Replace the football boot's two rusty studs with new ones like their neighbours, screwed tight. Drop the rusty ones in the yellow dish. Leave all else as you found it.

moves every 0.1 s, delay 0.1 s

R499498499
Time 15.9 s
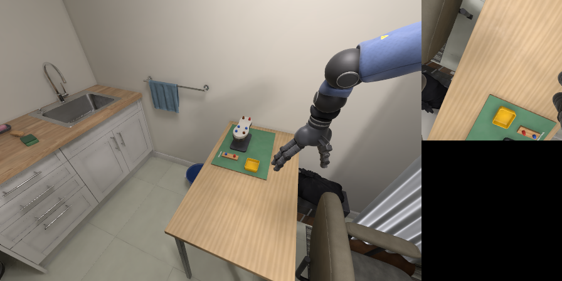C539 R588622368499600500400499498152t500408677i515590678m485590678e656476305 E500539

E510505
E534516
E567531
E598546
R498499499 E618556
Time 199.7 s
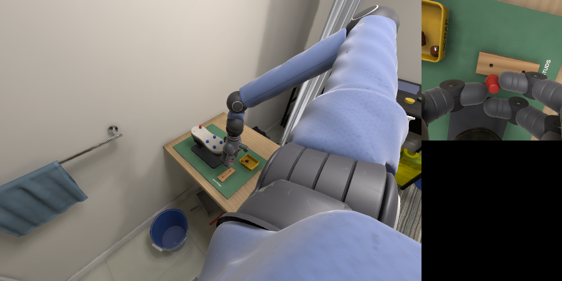C544 R530682401500600501438500421003t500484659i515516661m485503657e615530393 E450544

R477449517499470500500e486470500
R472460522499460499500e479480507
R468470525500456499500e473483511
R467479526500456500500e467481512
R468485526500458501500e462480512
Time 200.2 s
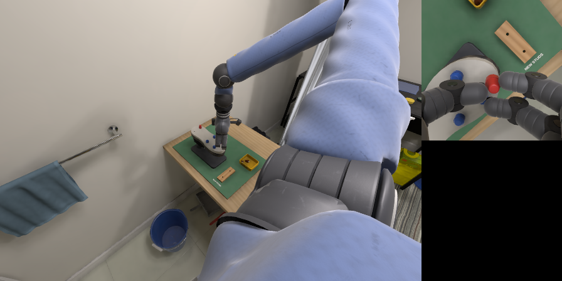C544 R516660413501600500497500400003t500484659i515516661m485502657e604512394 E450544

R470488525500460501500
R468491527500458501500
R465495531500454501500
R464499533500451500500
R464501534501451501500
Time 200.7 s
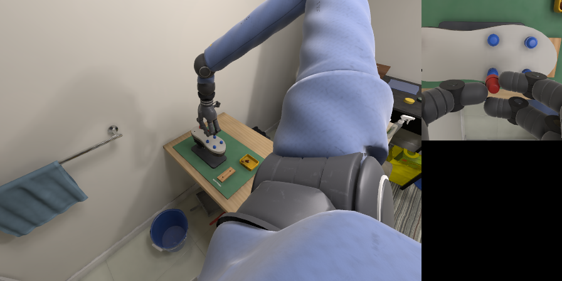C544 R497657429501600499572499431003t500484659i515516661m485502657e579499400 E450544

R466503532501454501500e455499510
R471504529501458501500e460504509
R479504522500468501500
R487501514500479501500
R493500508501488501500
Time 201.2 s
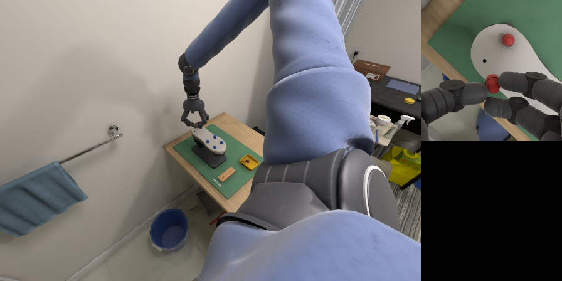C544 R482660444501600499600499499003t500484659i515516661m485502657e553495404 E450544

R496499503501493501500
R498500501501496501500
R500501500
R500501499
R500500499
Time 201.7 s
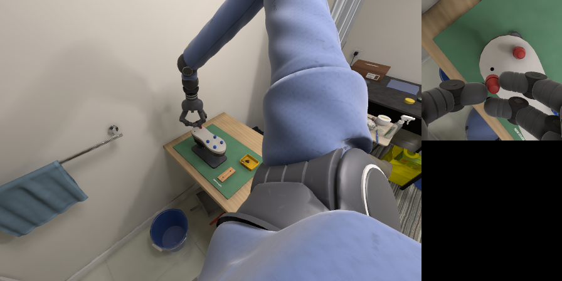C544 R480661446500600500600500509003t500484659i515516661m485502657e549495405 E450544

hold
hold
R500499498
R500503498
R500507499
R500509499
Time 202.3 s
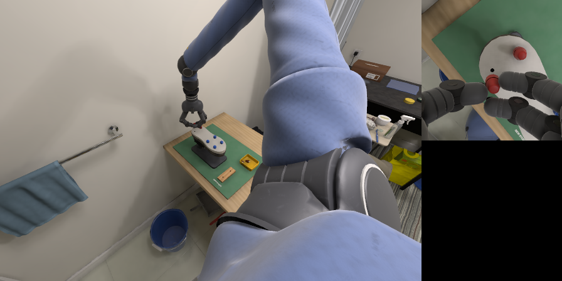C544 R480662446500600500600500509003t500484659i515516661m485502657e548496405 E450544

R500510498
R501509498
R501507498
R500505498t500506497i500489494
R500504498
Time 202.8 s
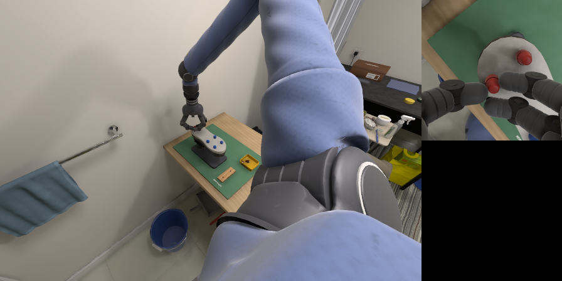C544 R480668446500600500600500509003t500484659i515516661m485502657e546499406 E450544

R500503498
R501502499
R500501499
R500501499
hold
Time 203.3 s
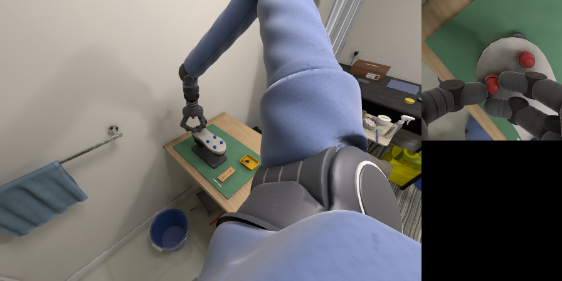C544 R480670446500600500600500509003t500484659i515516661m485502657e546501407 E450544

R500499498
hold
hold
R500499499
R500500499t500508497i500488494m500499500
R500500498500503500500
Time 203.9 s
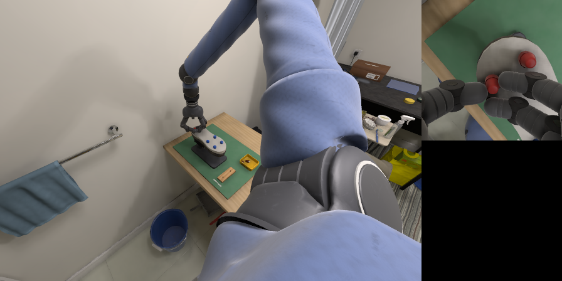C544 R480671446500600500600500509003t500484659i515516661m485502657e545502407 E450544

R500499498500508500500
R499499499500517500500
R499499499500526500500
R498499499500537500500
R497500500500546500500
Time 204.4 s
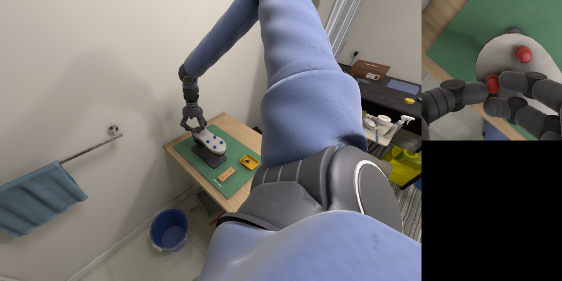C544 R479671446500600500599500485002t500484660i515516661m485502657e548504408 E450544

R497500500500550500500
R498499501500551500500e512523506
R498499501500551500500
R499499501500551500500
R499499502500551500500
